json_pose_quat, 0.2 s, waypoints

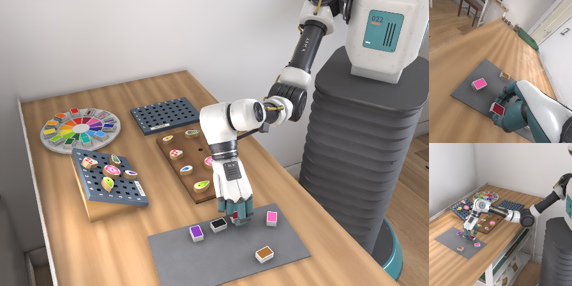R 635 -153 23, 0 0 -100, 68 73 0, 20, tips 15 30 124, 24 65 125, 6 65 125, -10 40 66, -21 40 60. Base. Camera 1245 121 703, -71 -39 -58, -49 87 1
{"arm": {"position": [0.635, -0.153, 0.023], "rotation": [0.002, -0.365, -0.931, 0.000], "gripper": 0.020, "thumb": [0.015, 0.030, 0.124], "index": [0.024, 0.065, 0.125], "middle": [0.006, 0.065, 0.125], "ring": [-0.010, 0.040, 0.066], "little": [-0.021, 0.040, 0.060]}, "base": [0.000, 0.000, 0.000]}

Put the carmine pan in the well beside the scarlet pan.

{"arm": {"position": [0.635, -0.153, 0.043], "gripper": 0.003, "thumb": [0.016, 0.044, 0.121], "index": [0.023, 0.058, 0.124], "middle": [0.006, 0.059, 0.123], "ring": [-0.010, 0.040, 0.061], "little": [-0.021, 0.040, 0.057]}, "base": [0.000, 0.000, -0.001]}
